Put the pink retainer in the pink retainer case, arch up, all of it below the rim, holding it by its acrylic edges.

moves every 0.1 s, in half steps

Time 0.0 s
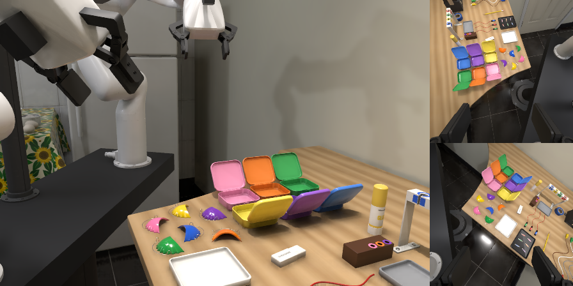C515 R468516361545580540584476452089e348478389 L495506469510585448402499480089e399467559

hold
Re484506472
Re465518426
Re455532392
Re460540380
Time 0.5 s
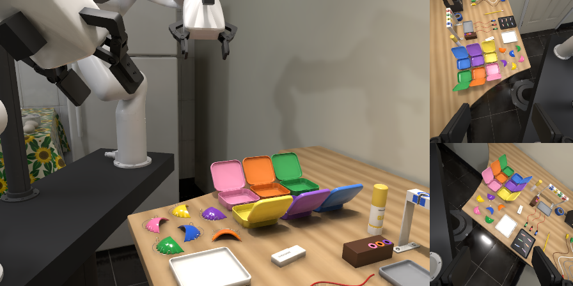C515 R468516361545580540584476452089e342482376 L495506470510585448402499480089e399467559

Re468548378
Re479556378
Re490562377
Re503568379
Re515576381
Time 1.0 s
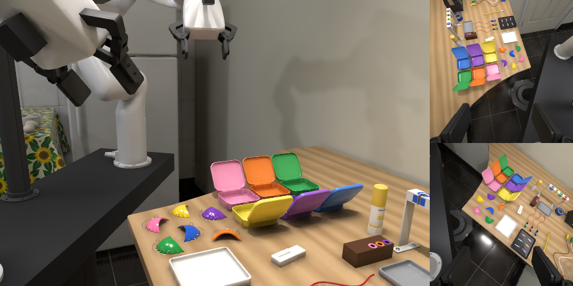C515 R468516362545580540584476452089e338496345 L495506470510585448402500480089e399467559

Re528582383
Re543586389
Re557592394
Re571594402
R500500500498500501476e584594413
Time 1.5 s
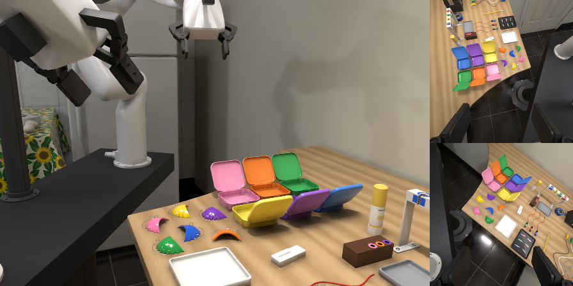C515 R468516362545579540584476452089e350520316 L495506470510585448402500480089e399467559

R501508511498506501500e563568446
R502522529499514503500e521526484
R501536550500524504500e487494510
R503548558501534506500e472478520
R502554565503538505500e473470522
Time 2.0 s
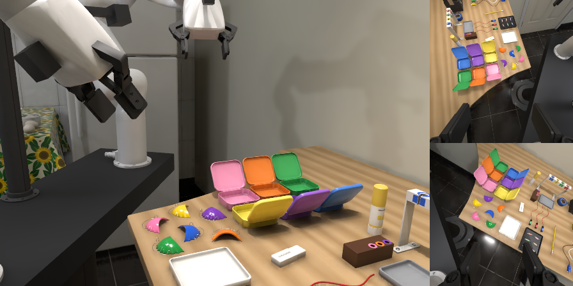C515 R469524372549581532574480436065e355527311 L495506470510585448402499480089e399467559

R503556563503538505500
R504554560505538504500
R503554558505540504500
R504554555506540506500
R505554553506540503500e507414524
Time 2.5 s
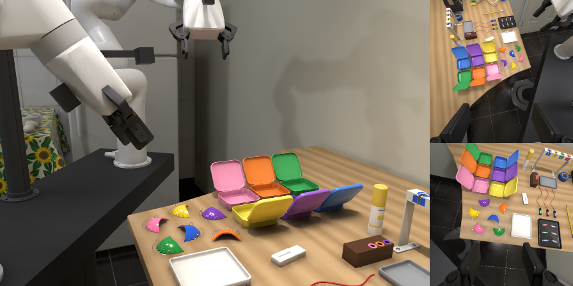C515 R470538387553583516548486413065e352511317 L495506469510585448402499480089e399467559

R507554549506540503500e516408528
R505558550508538502500
R506556547508538502500
R504558544508538502500
R507560540507540501500
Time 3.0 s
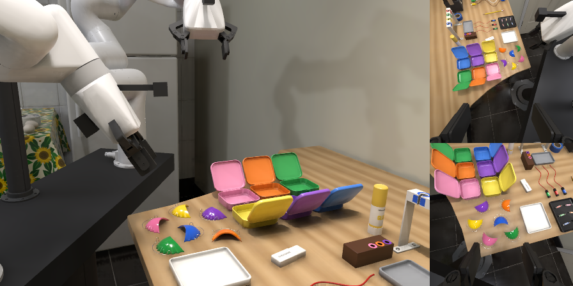C515 R472552399555584502514493401065e360483329 L495506470510585448402499480089e399467559

R509564536507538501500
R509568532507538501500
R510570526509536500500
R510562517507528501500e572446590
R508548509505518502500
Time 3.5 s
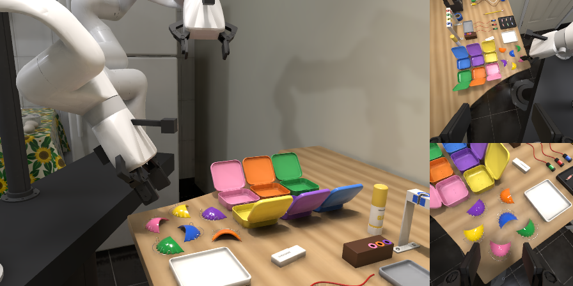C515 R474569406553584490483499401065e377460355 L495506470510585448402499480089e399467559

R505526502503510501500
hold
hold
R499502498
hold
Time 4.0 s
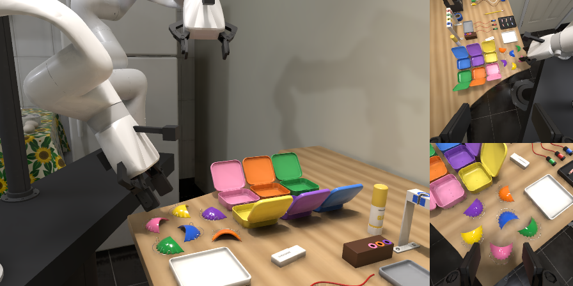C515 R475571406552584489481500402065e382458359 L495506470510585448402499480089e399467559

hold
R503506501
R507514501
R511524499
R511530499502502499500
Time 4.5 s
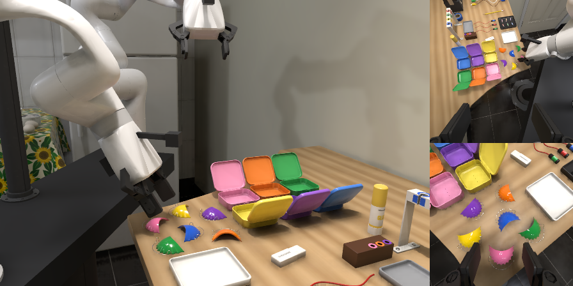C515 R476575406552584489480500402065e386457363 L495506469510585448402500480089e399467559

R509536500
R504534500
R504528500
R500522500
R503516501
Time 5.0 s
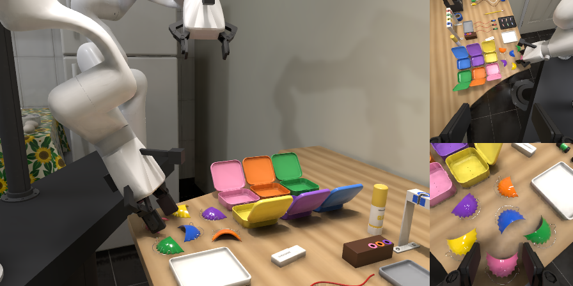C515 R477582406553584489480500402065e396455370 L495506469510585448402499480089e399467559

R500510500
R500504500
hold
hold
R500504500500500500490
R500504500500500500490
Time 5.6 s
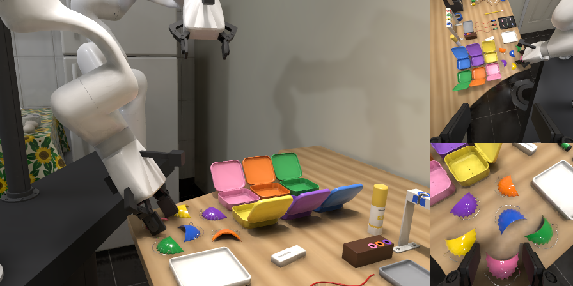C515 R477583406553584489480500402065e398455371 L495506470510585448402499480089e399467559

R500504500500500500486
hold
hold
hold
R499508498498500501497
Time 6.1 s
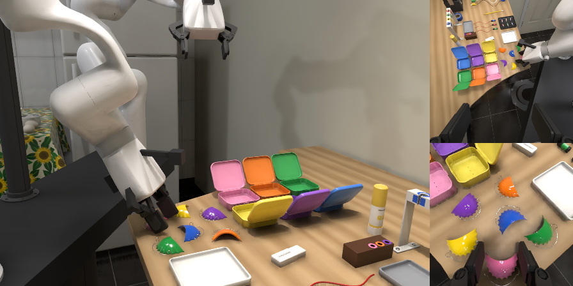C515 R477582406553584489480500402053e397455371 L495506469510585448402499480089e399467559

hold
hold
R499494498
R500478500499496503500
R505462504501484506500
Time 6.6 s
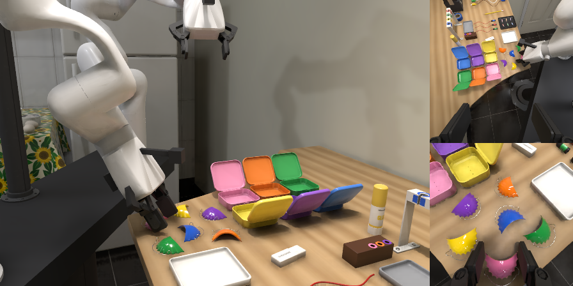C515 R477581406552585489481500402053e395455369 L495506469510585448402499480089e399467559

R508456507500472509500
R512460509501464511500
R514466513501462511500
R517472513501460511500
R518474515500460509500
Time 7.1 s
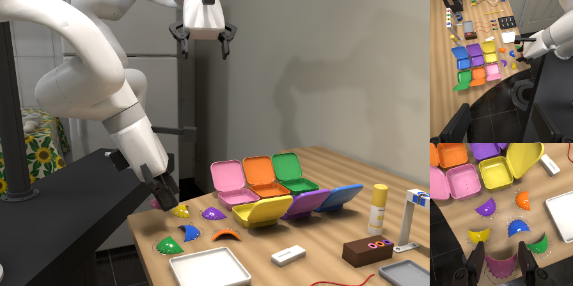C515 R480571409545589505511500401053e388457360 L495506470510585448402499480089e399467559

R521476516498460505500
R520478519499460503500
R518482520499460503500
R521482520500460500500
R521482520501460497500
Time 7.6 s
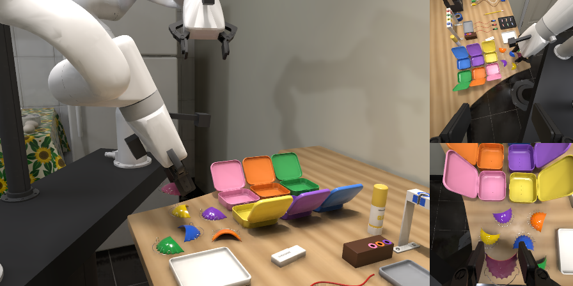C515 R485566413537591519545500411053e393458352 L495506470510585448402500480089e399467559

R521484520502460496500e531508466
R523486521504460495500
R523488521504460495500
R522488522505462497500
R524488523505462497500
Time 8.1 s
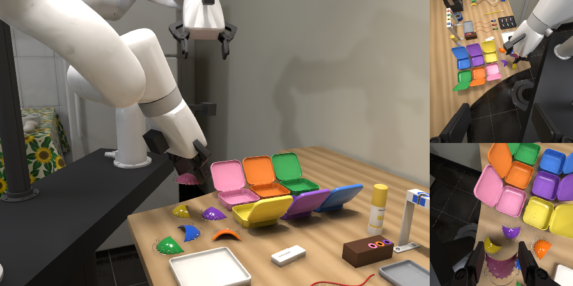C515 R491562419531589534574500432053e402461344 L495506470510585448402500480089e399468559

R526490522504462495500
R524494523506460494500
R526494522507460496500
R528496521508462498500
R527496524508462498500e559546455
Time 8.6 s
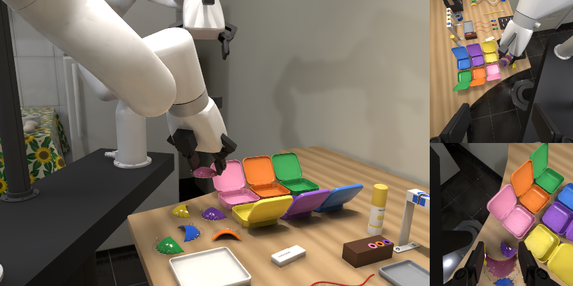C515 R498560425519586548593500462053e416468334 L495506470510585448402500480089e399467559

R526498522508462498500
R528498521510462497500
R527500524510462497500
R529504523509462500500
R527504524509462500500
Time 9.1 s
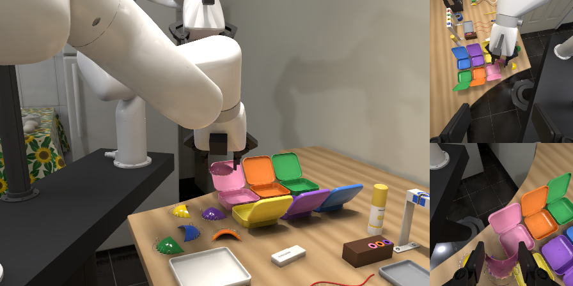C515 R505561431502581558600500497053e432482326 L495506470510585448402500480089e399467559

R528508521509462500500
R527512519507462501500
R524516518508462502500
R522520518508462502500
R515524510504470502500
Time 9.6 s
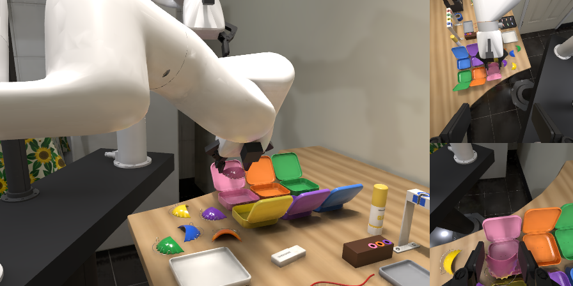C515 R512565436480577561595500531053e448497327 L495506469510585448402500480089e399467559

R507520508503478501500
R504512502500488500500
R503506498
hold
hold
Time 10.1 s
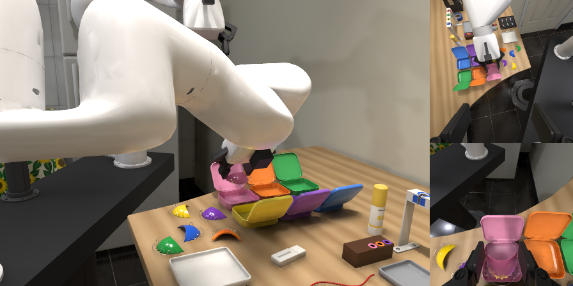C515 R513567437473576559591500542053e453501329 L495506470510585448402500480089e399467559

R500510500
R499520503
R499532503
R502534503
R501536502
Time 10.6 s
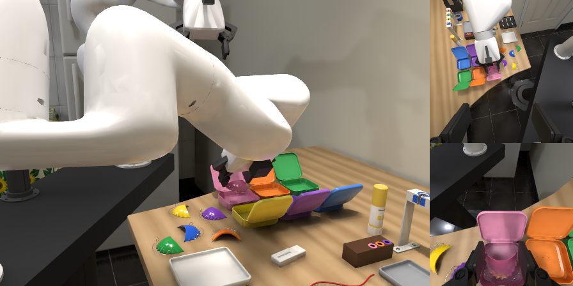C515 R513573437473576559591500541053e454503330 L495506469510585448402499480089e399467559

R501534502
R500528500
R500522500
R500514500
R498510501
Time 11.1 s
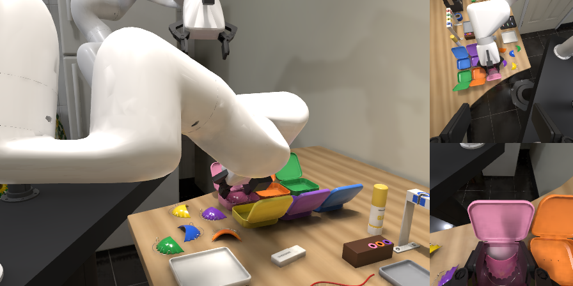C515 R513580438473576559591500541053e455506330 L495506469510585448402499480089e399467559

hold
hold
hold
R502500499500500500507
hold
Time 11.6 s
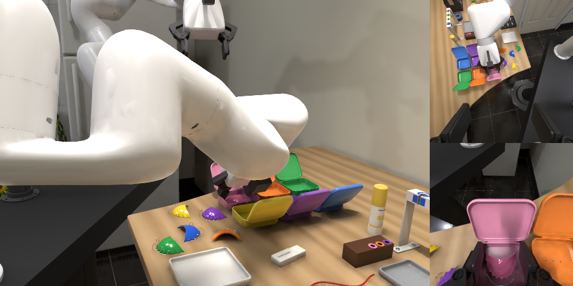C515 R513580438473576559591500541059e456506330 L495506469510585448402499480089e399467559

R500500500
hold
R500496500
R500486500
R501468497
R502446495
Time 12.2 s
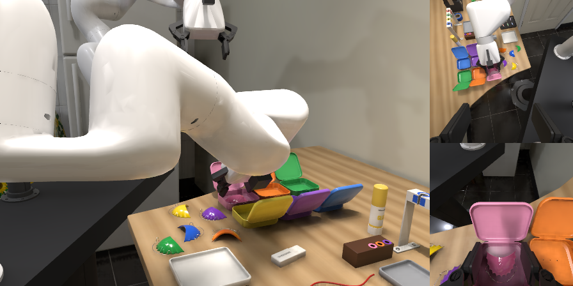C515 R513577437473576559591500541060e455505330 L495506469510585448402499480089e399467559

R507430489
R510416481
R513414470
R519416460
R519430460
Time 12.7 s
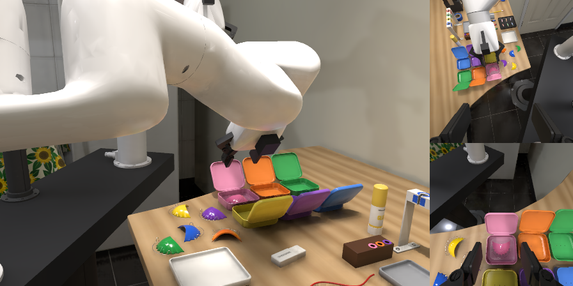C515 R516557431474576559591500541060e450498328 L495506470510585448402499480089e399467559

R517446465
R511468478
R506486490
R501498497
hold
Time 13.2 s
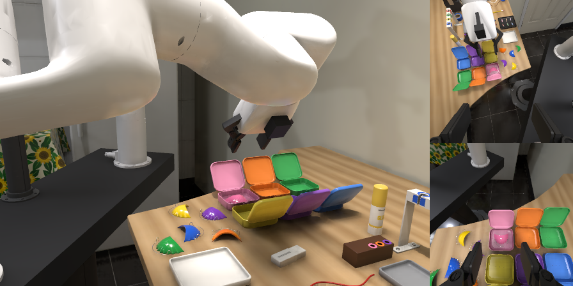C515 R518549426473576559591500541060e448496327 L495506469510585448402499480089e399467559

hold
hold
hold
hold
hold
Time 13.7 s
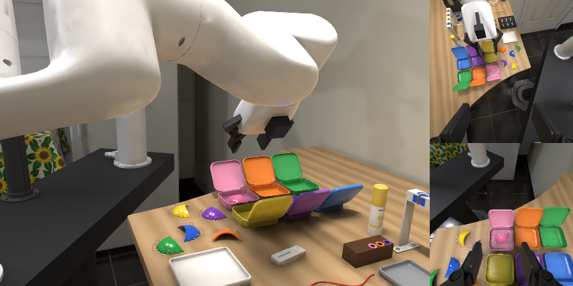C515 R518549426473576559591500541060e448496327 L495506469510585448402499480089e399467559

hold
hold
hold
hold
hold
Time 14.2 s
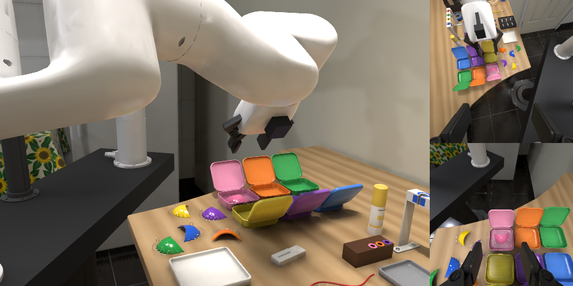C515 R518549426473576559591500541060e448496327 L495506469510585448402499480089e399467559

done
